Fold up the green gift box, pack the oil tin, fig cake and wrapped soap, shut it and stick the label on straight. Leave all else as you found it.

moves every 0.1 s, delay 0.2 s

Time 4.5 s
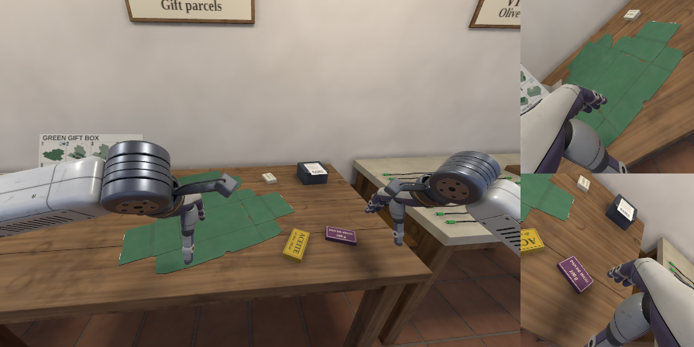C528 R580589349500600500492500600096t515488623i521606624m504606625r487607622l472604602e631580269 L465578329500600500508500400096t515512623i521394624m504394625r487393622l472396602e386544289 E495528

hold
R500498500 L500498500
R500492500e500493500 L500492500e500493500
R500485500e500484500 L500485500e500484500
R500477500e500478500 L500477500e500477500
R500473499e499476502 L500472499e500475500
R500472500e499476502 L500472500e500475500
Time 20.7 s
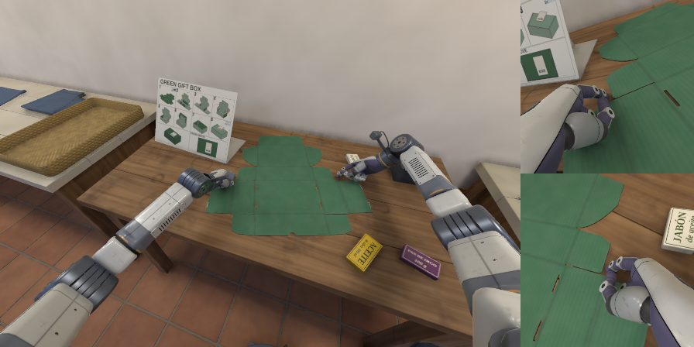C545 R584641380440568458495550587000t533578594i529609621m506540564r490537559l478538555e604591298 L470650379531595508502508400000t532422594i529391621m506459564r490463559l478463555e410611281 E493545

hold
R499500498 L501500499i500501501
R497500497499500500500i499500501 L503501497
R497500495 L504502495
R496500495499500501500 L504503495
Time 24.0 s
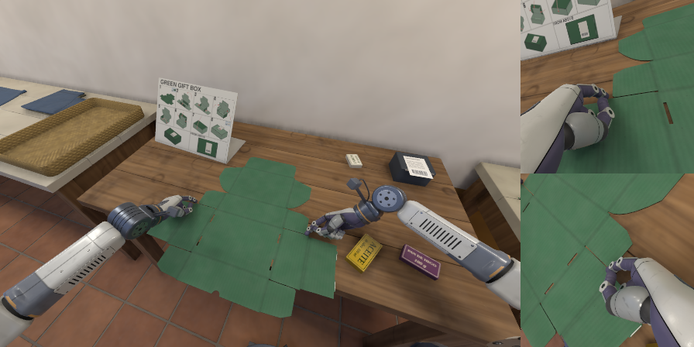C545 R545640319441549436473562573000t533578594i528609621m506540564r490537559l478538555e625597261 L437650349531595509502509400000t532422594i529391622m506459564r490463559l478463555e378604249 E493545

R506490502501503502500i500499500 L498490504501500501500
R512485509503505504500i501501500 L498483504502501502500
R517484522506509505500 L501480495504502502500i500499499
R520490535507512505500 L506483482506503501500
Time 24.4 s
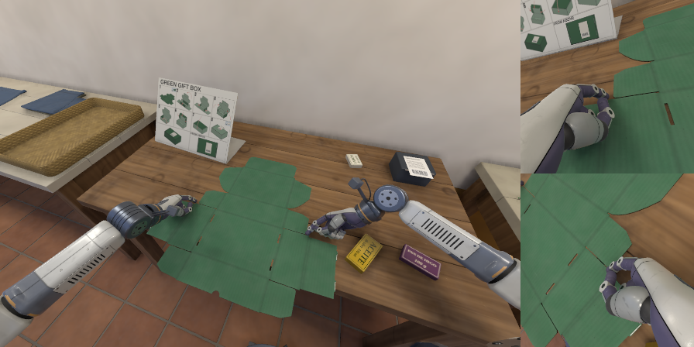C545 R545638319439549437473562574000t533578594i527608621m506540564r490537559l478538555e625596260 L437649349531595509502509400000t532422594i528392622m506459564r490463559l478463555e378604250 E493545

R519495544508513505500 L513487467508505500500
R516501549507513505500 L519491458509505500500
R513504552506513506500 L522494453508505501500
R509506555506512507500 L524498452507505501500
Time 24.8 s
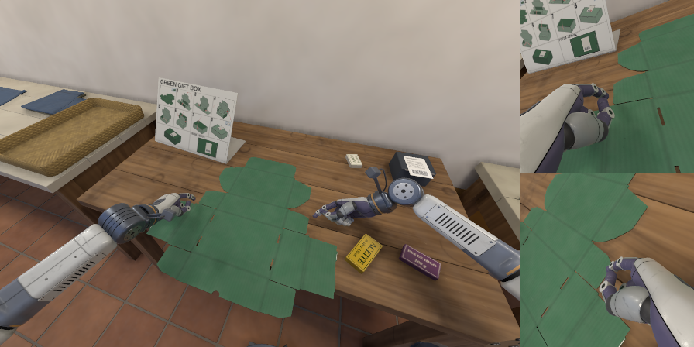C545 R552634331428549451480553582000t533578594i528610621m506540564r490537559l478538555e626594259 L439642344529594515498517401000t532422594i529391621m506459564r490463559l478463555e375602244 E493545

R504507556505510508500 L525502452506504502500
R498506556504508508500 L525506452504503504500e504507469
R492504557504506510500 L526509451502501505500e509511470
R488501555504504511500 L525511451501499507500e514515471
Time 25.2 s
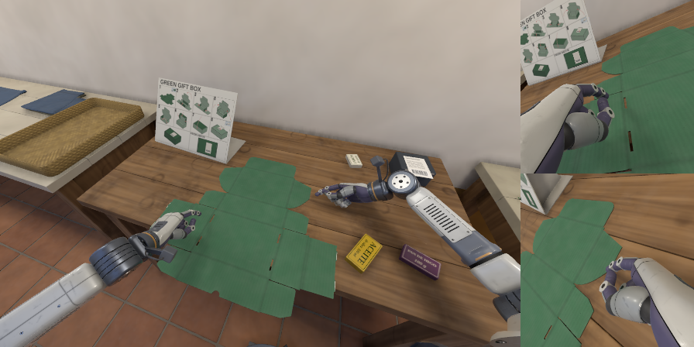C545 R556636356416544468490545589000t533578594i528610621m506540564r490537559l478538555e615605270 L449641323528593524491528404000t532422594i529391621m506459564r490463559l478463555e374603227 E493545

R486499547503502511500 L522512454499497508500e519520471
R488498534502501508500 L517513462498497508500e520519475
R492498519 L511516474498497506500e517515482
R497499507500500501500 L506517487
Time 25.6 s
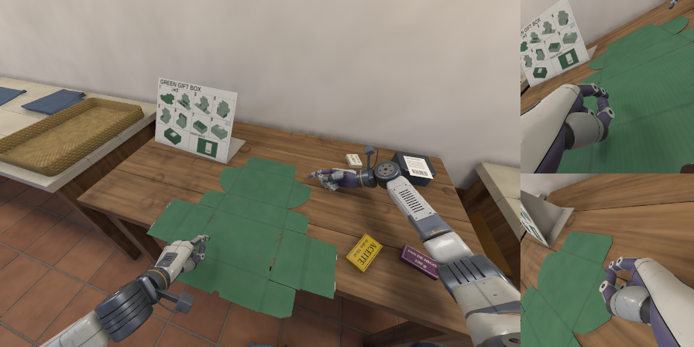C545 R552636374410534474488539591000t533578594i528610621m506540564r490537559l478538555e605608282 L457644306520594526490528405000t532422594i529391621m506459564r490463559l478463555e378608218 E493545

R500500501500500500500 L502516495
L500514498499500501500
L499513500
L500511500
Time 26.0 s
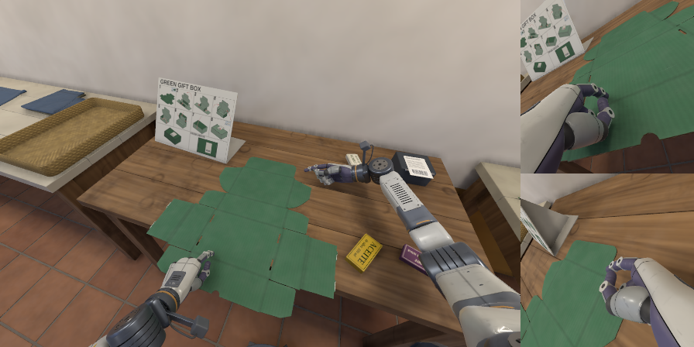C545 R550635379408531474487538591000t533578594i528610621m506540564r490537559l478538555e600608287 L459651299515596525491526404000t532422594i529391621m506459564r490463559l478463555e384612212 E493545

L499509500499500500500
hold
hold
L500503500i500502502
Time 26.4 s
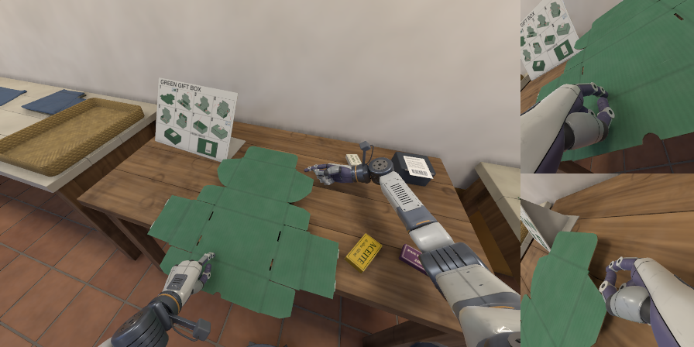C545 R550635379408531474487538592000t533578594i528610621m506540564r490537559l478538555e600608287 L459654299514596525491527404000t532422594i529388620m506459564r490463559l478463555e384613212 E493545

R500500500 Li500503502
hold
R499501501 Li500504502
R492501505498498503500
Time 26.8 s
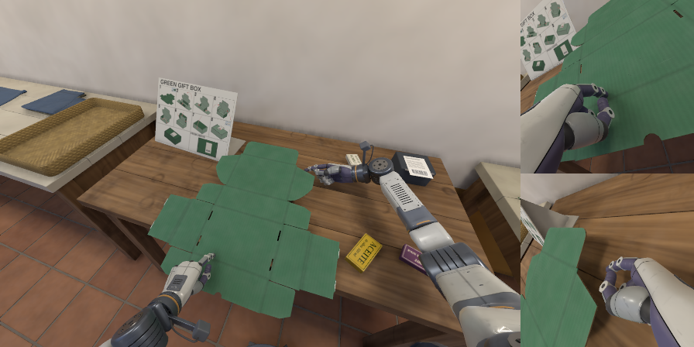C545 R550635379408531474487538592000t533578594i528610621m506540564r490537559l478538555e600608287 L459654299515596526491527404000t532422594i529388621m506459564r490463559l478463555e384612211 E493545

R482501509497496507500 Li500503501
R475501512496494510500 Li500502501
R474502512496494510500
R477501511496495509500
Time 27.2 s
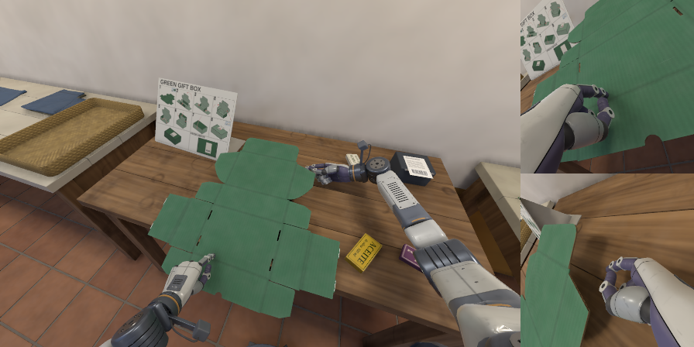C545 R547635381408526471483539590000t533578594i528610621m506540564r490537559l478538555e597608290 L459654299514596525491527404000t532422594i529388621m506459564r490463559l478463555e384612211 E493545

R480500509496496508500 L500502501i500503501
R487498505 L499497502497501501500
R494496501499499502500 L499491503496502502500
L499484504495502503500i500502500
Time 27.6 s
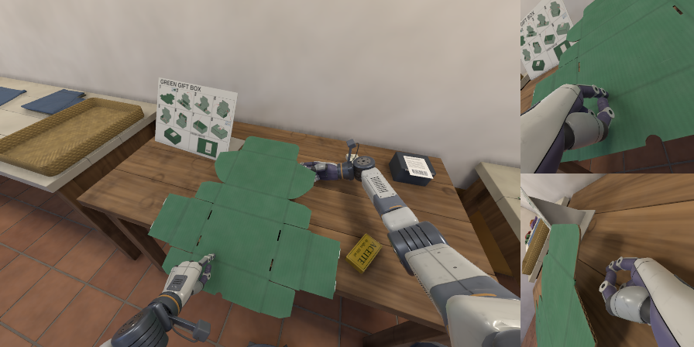C545 R538634384408512464471541587000t533578594i528610621m506540564r490537559l478538555e586606300 L459654299514596525491527404000t532422594i529389622m506459564r490463559l478463555e384612211 E493545

L500480505495503504500i500502500
L504480513496505503500i500500499
L509485524498506502500i500499499
L516486533497506503500i500498499
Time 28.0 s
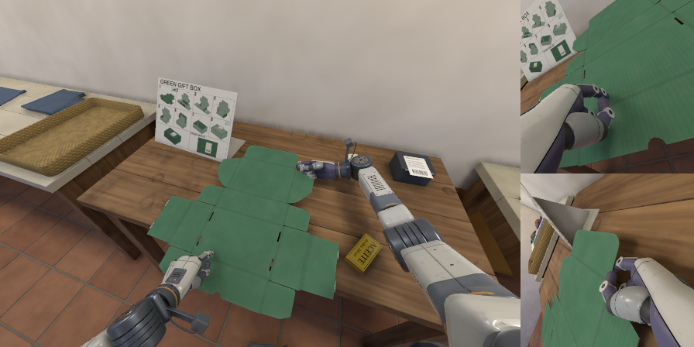C545 R536633384408510463470541586000t533578594i528610621m506540564r490537559l478538555e585606300 L459647300511597519487521403000t532422594i529392622m506459564r490463559l478463555e382612219 E493545

Ri501500500 L523484537494506506500
L527488532490506508500i500499500e532518567
L526496523487505508500
L517507512490503506500
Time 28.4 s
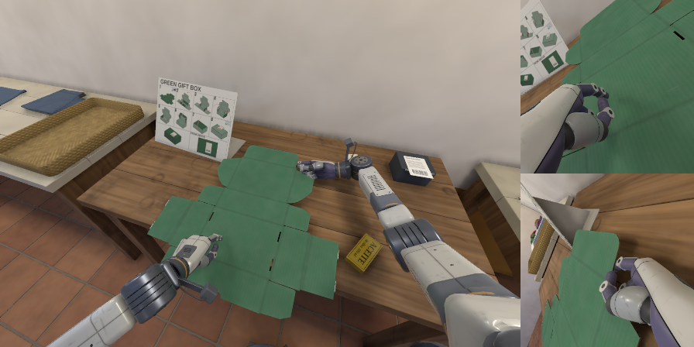C545 R536633384408510463470541586000t533578594i529610621m506540564r490537559l478538555e585606300 L466642312507599513478514403000t532422594i529390621m506459564r490463559l478463555e392620241 E493545

L509515504
L502519500
L500518499
L499517500
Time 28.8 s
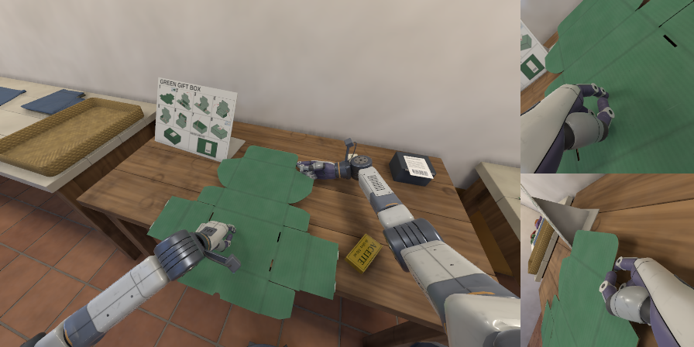C545 R536634384408510463470541586000t533578594i529610621m506540564r490537559l478538555e585606300 L472645316500600501474501404000t532422594i529390621m506459564r490463559l478463555e398622249 E493545

Ri500500501 L500518500
L499516499i500502501
L499515500
Li500504502
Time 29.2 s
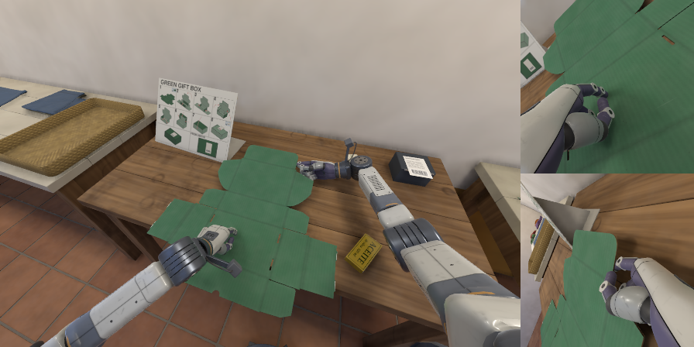C545 R536633385408511463470541586000t533578594i529611621m506540564r490537559l478538555e585606301 L472649317502600505474505404000t532422594i529386619m506459564r490463559l478463555e397623246 E493545

Ri500497501 Li500505502
Li500505503
Li501506503
Ri500499500 Li501507503
